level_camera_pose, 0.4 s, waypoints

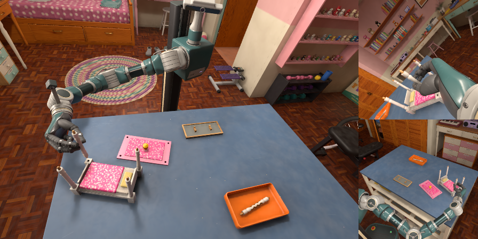R -255 460 297, 90 9 -43, -43 1 -90, 7, tips 15 34 124, 24 56 125, 7 57 125, -10 42 56, -22 42 51. Base. Camera 611, 9 72 68, 99 -13 0
R436615324590509457457501410007t500500500i500500500m500500500r500500500l500500500 B500500500

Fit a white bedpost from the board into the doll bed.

R436620324590510457457502410000t501511496i499495498m499494497
